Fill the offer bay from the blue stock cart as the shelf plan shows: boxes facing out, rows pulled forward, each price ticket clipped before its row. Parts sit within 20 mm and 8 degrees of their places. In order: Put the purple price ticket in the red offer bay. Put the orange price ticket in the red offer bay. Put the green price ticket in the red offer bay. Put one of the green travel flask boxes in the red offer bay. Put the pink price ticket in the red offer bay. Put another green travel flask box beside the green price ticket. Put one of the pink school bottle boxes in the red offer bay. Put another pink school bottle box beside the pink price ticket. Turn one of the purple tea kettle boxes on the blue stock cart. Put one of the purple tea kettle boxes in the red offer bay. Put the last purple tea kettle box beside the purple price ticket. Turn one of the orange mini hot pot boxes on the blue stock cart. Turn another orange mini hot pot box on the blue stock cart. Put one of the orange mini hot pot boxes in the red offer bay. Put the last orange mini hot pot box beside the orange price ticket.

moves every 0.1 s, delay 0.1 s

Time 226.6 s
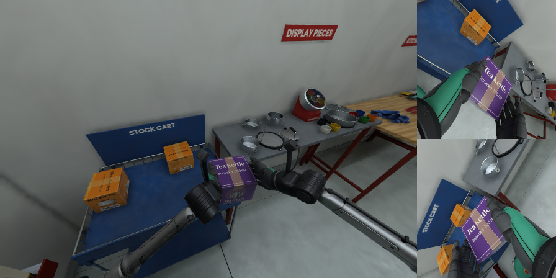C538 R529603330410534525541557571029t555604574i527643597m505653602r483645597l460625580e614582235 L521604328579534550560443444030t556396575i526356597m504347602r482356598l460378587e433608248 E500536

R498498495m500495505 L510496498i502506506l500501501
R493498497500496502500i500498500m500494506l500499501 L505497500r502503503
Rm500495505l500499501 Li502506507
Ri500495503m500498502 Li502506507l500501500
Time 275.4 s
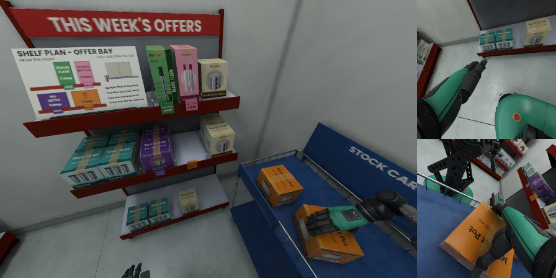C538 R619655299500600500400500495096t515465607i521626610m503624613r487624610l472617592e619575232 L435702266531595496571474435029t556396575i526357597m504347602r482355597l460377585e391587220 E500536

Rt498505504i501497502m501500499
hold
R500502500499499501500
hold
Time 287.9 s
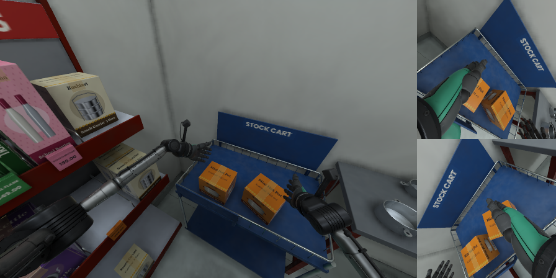C538 R562614331444532576576558531029t555604574i526644597m504654602r483642601l461620588e592598205 L508615363593533485508441419029t556396575i526357597m504347602r482355597l460377585e419584278 E500536

R455505509e473519518 L478524479
R451507513499500500500e470519523 L477527478
R450509515e467517524 L479525480
R450510516e464515523 L484519485
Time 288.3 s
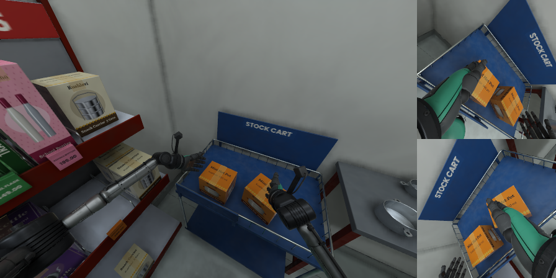C538 R545617335444533576576558531029t555604574i526644597m504654602r483642601l461620588e582605211 L500624356593533486508441419029t556396575i526357597m504347602r482355597l460377585e413587271 E500536

R450513515e466511521 L489513489500501499500
R451514513500500501500e477508524 L494507494
R452516511e487504527
R455517508e490503525
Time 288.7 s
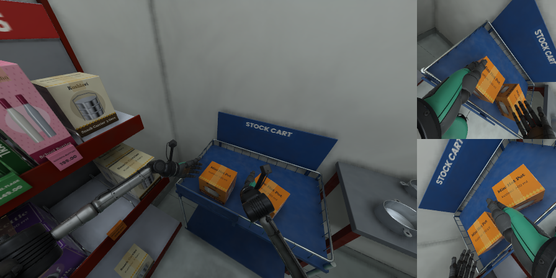C538 R526622341444532577576558530029t555604574i526644597m504654602r483642601l461620588e569610221 L496629352594532485507442419029t556396575i526357597m504347602r482355597l460377585e409589266 E500536

R460516506e484502519 L501499500
R469513504
R478509502
R489504501
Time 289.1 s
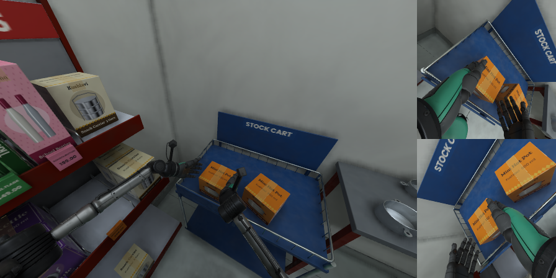C538 R511628343445532577575558530029t555604574i526644597m504654602r483642601l461620588e563611228 L496629352594532485507441419029t556396575i526357597m504347602r482355597l460377585e409589266 E500536

hold
hold
hold
hold
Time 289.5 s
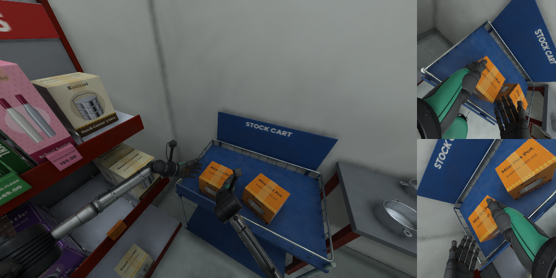C538 R509629343444532577575558530029t555604574i526644597m504654602r483642601l461620588e561611229 L496629352593532485507441419029t556396575i526357597m504347602r482355597l460377585e409589266 E500536

R503508505 L503508505
R505517511499500500500 L507516510
R508523515 L511522514
R508524516e503499511 L511523516500500501500
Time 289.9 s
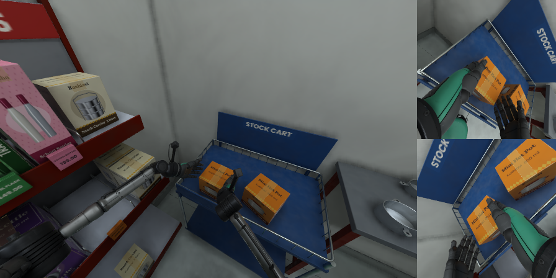C538 R510633346444533576575559530029t555604574i526644597m504654602r483642601l461620588e561611230 L497633354594532485507441419029t556396575i526357597m504347602r482355597l460377585e412590267 E500536

R509524516e503499512 L511524516
R508523515e501499512 L510523515
R507520513e499499510 L509521512
R505517511r499503496e498499509 L508516510
